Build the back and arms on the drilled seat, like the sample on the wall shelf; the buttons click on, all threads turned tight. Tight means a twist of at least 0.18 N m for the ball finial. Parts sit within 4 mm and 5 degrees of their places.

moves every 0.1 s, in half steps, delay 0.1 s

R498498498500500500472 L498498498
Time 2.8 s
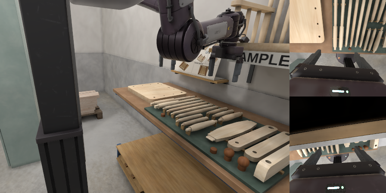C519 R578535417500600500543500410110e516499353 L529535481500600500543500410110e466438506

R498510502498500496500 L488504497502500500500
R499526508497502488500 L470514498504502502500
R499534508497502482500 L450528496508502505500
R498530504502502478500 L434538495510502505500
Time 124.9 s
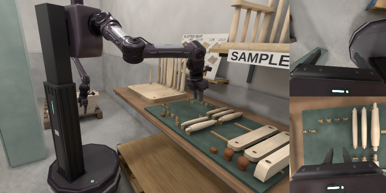C519 R575576457524595520552505415029e487506429 L364650584481597513557522421110e340524613

R496518395480504522500e549450520
R488518401482504521500
R483516412482506519500
R481512432485506515500
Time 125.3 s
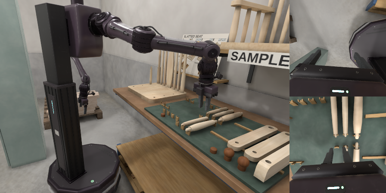C519 R574581436508599507549502413029e497497434 L364650584481597513557522421110e340524613

R486506455489504511500
R490502477
hold
R494498498
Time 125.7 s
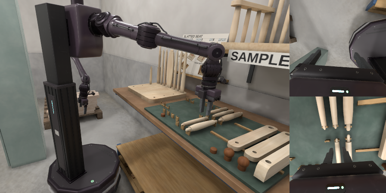C519 R572582430503600502547500412029e500495436 L364650584481597513557522421110e340524613

hold
hold
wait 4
R494496502
R492496503
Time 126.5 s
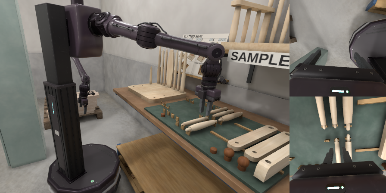C519 R572582430503600502547500412029e499495436 L364650584481597513557522421110e340524613

hold
hold
R496512500
R494526502
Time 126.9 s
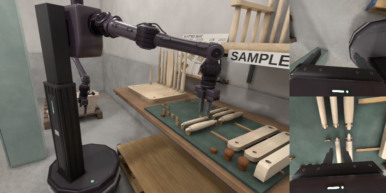C519 R571582430503600502547500412029e499496436 L364650584481597513557522421110e340524613

R492532501
R494532500
R496530500
R496524500
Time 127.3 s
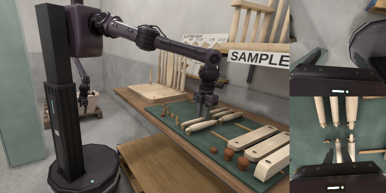C519 R571590430503600502547500412029e500498437 L364650584481597513557522421110e340524613

R498512500
hold
hold
hold
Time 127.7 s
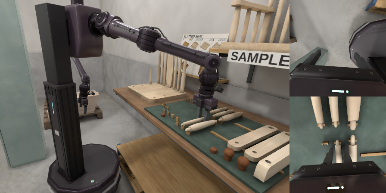C519 R571593431503600502547500412029e500499438 L364650584481597513557522421110e340524613

R496496500498500500471
hold
hold
hold
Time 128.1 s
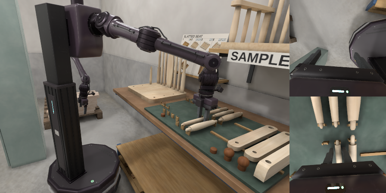C519 R571592431503600501547500412027e500498438 L364650584481597513557522421110e340524613

hold
hold
R494486504
R494466504
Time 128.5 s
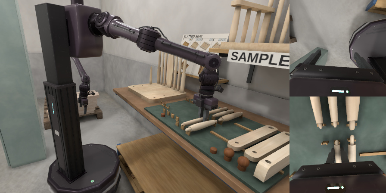C519 R571592430503600501547499412017e500498438 L364650584481597513557522421110e340524613

R496450506502498498500
R499440512504498494500
R502444524505496490500
R509454539507494487500
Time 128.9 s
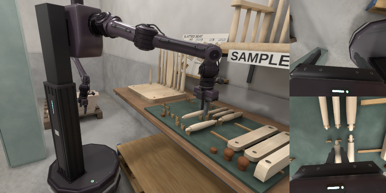C519 R572580434507600503549500413017e495497433 L364650584481597513557522421110e340524613

R516462553512492481500
R521464568514490473500
R520462580516488469500
R515462585518488469500
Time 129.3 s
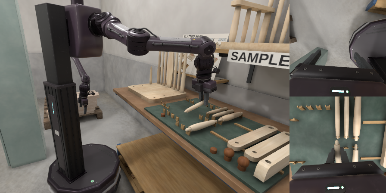C519 R576572448524596514555498417017e487504428 L364650584481597513557522421110e340524613

R505462593520486472500
R490464600520486474500e457538491
R478466601518486475500e454538492
R468470600518486477500e456538497
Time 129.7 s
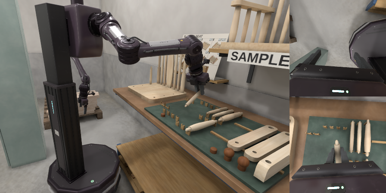C519 R575565469541586530563497422017e477512426 L364650584481597513557522421110e340524613

R460472599518488481500
R454474597517488483500
R450476596517488485500
R446478594515488487500
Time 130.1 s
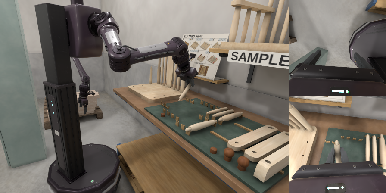C519 R566560491549576544569497428017e468521427 L364650584481597513557522421110e340524613

R443480592515490487500
R443480590515490487500
R441482590515490489500
R439482589513490489500e471522512
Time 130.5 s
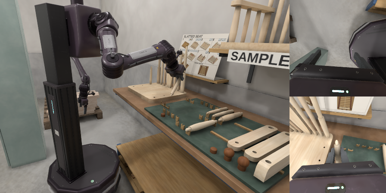C519 R554556511551566555574498433017e460528430 L364650584481597513557522421110e340524613

R437482587513490489500e473522512
R437482587515488489500e471524516
R437484587517488489500e470528522
R437484587517488489500e470528524
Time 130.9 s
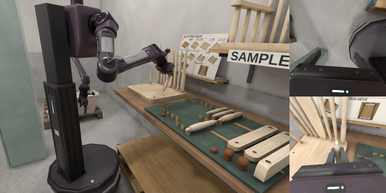C519 R541552531551555566579499439017e454533433 L364650584481597513557522421110e340524613

R437484587517488489500e468530526
R435484587519488489500e466528529
R433486585519488489500
R433488585521486488500
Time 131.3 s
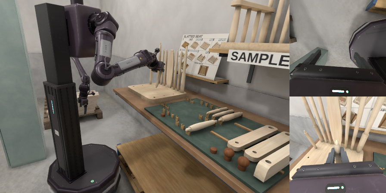C519 R527549550549541577584500446017e446539440 L364650584481597513557522421110e340524613

R431490585523484488500
R429492583523484488500
R427492580525482488500
R427494580527482488500
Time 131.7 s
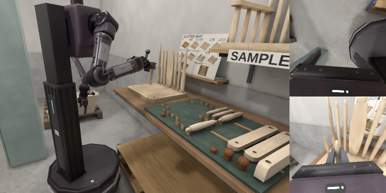C519 R512548569542522588590500457017e439544447 L364650584481597513557522421110e340524613

R430496577527482488500
R432498573527482490500
R443504566523484492500
R461514557516488495500
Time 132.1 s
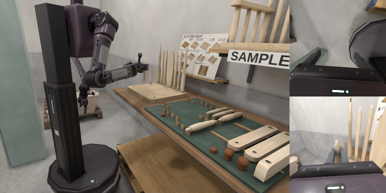C519 R498548586531502595595500469017e436549456 L364650584481597513557521421110e340524613

R478524544510492497500
R493526532
R501520518
hold
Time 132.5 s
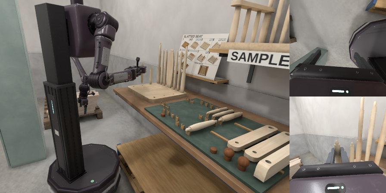C519 R496553594528497596596500472017e438551462 L364650584481597513557521421110e340524613

R500502498
hold
R500500498502500500500
R500498498
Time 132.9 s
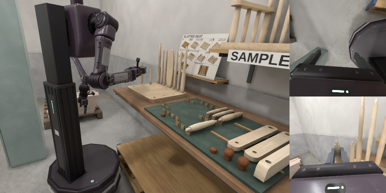C519 R496553594528497596596500472017e438551462 L364650584481597513557521421110e340524613

hold
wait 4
R502500496
R502500494
hold
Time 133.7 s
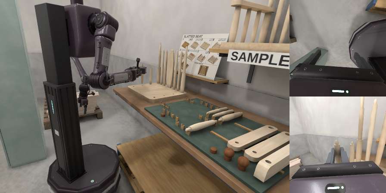C519 R496553594528496596596500472017e438551462 L364650584481597513557521421110e340524613

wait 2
R500500498
R502506498
R504508498
R504510498498500500500
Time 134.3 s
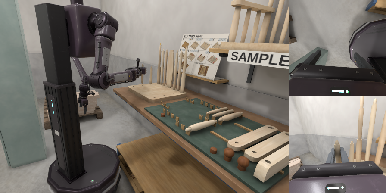C519 R496554594528496596596500472017e439551462 L364650584481597513557521421110e340524613

R502510498
R500510498
R498510498
R498510496
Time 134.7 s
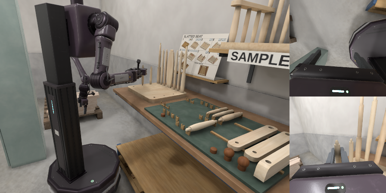C519 R497557594528497596596500472017e439551462 L364650584481597513557521421110e340524613

R500510496
R500510498
R500510500
R500510498
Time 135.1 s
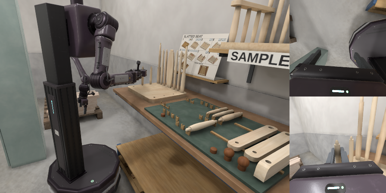C519 R497559594528497596596500472017e439551462 L364650584481597513557521421110e340524613

hold
hold
R500504498500500500519
hold
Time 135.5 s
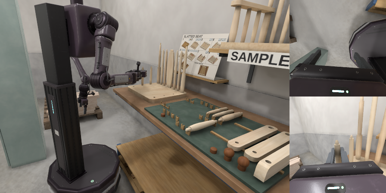C519 R497560594528496596596500472017e439551462 L364650584481597513557521421110e340524613

hold
hold
hold
hold
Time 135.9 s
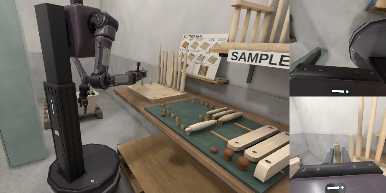C519 R497560594528497596596500472036e439551462 L364650584481597513557521421110e340524613

hold
hold
R497498488
R490494469
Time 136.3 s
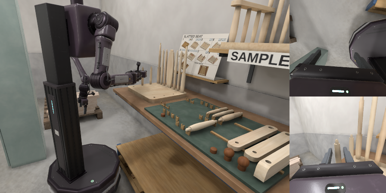C519 R496560593528497596596500472036e439551462 L364650584481597513557521421110e340524613

R488492449
R489492435498502500500
R497496438494504500500
R512502451490508499500
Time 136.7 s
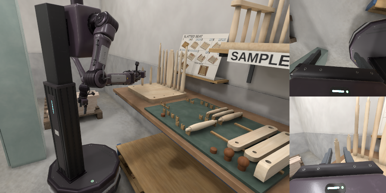C519 R494559581529499596596499471036e434546451 L364650584481597513557521421110e340524613

R531508462486512499500
R551512466480516498500
R561516467476520500500
R567518465474524502500
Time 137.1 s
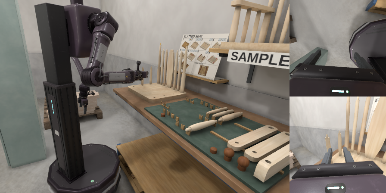C519 R504562573540513591592494460036e433544448 L364650584481597513557521421110e340524613

R569516463472524504500
R569516459472524504500
R570516453472526504500
R570512447471526506500e509512517
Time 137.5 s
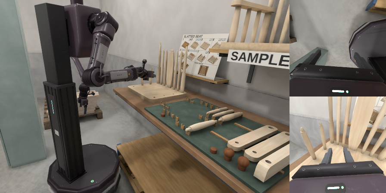C519 R520566565555532577583486446036e435545450 L364650584481597513557521421110e340524613

R571508441471524508500
R572506433471524508500
R572502424473524510500
R573498416473524510500
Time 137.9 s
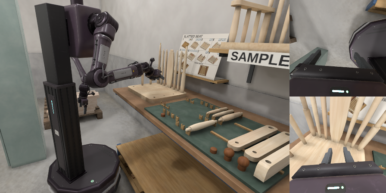C519 R536567550565551557573479435036e440547451 L364650584481597513557521421110e340524613

R571494411473522510500
R567492409475520512500
R564490407477520512500
R560488406479518510500
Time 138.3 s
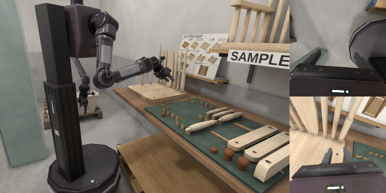C519 R551566530567565535565472429036e447548454 L364650584481597513557522421110e340524613

R558488404479516510500
R556490402481516513500
R554492402483516513500
R550494402483514513500
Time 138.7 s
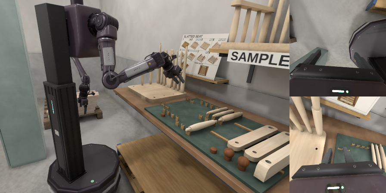C519 R563564509564575518559467426036e455552466 L364650584481597513557522421110e340524613

R546498401485512515500
R544502399487512515500
R540506399489512515500
R536508397491510515500
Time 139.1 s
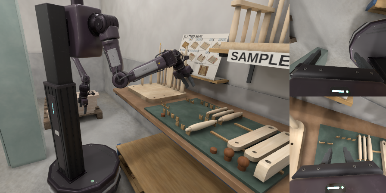C519 R573565487556583504556466424036e469551476 L364650584481597513557522421110e340524613

R532512396491508515500e554480508
R528516398493506517500e549480494
R522522397495506518500
R520524397497506518500
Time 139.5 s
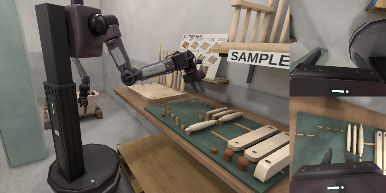C519 R580569464545589498556470423036e480546476 L364650584481597513557522421110e340524613

R514526397499506518500
R508526396500506520500
R500528396502508524500
R492528397504512528500
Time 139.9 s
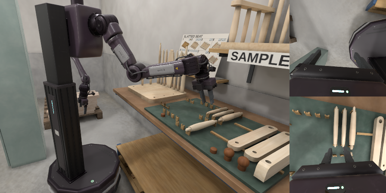C519 R582576441530596497557480420036e489537464 L364650584481597513557522421110e340524613

R486526405506514529500
R479522416508516527500
R475516436506514523500
R477508458505510518500
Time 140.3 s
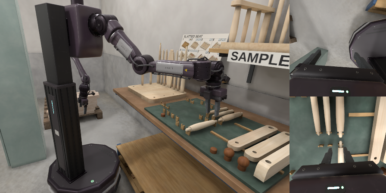C519 R579581423510600501550496414036e496525453 L364650584481597513557522421110e340524613

R484504477503508510500
R493500491502504504500
hold
hold
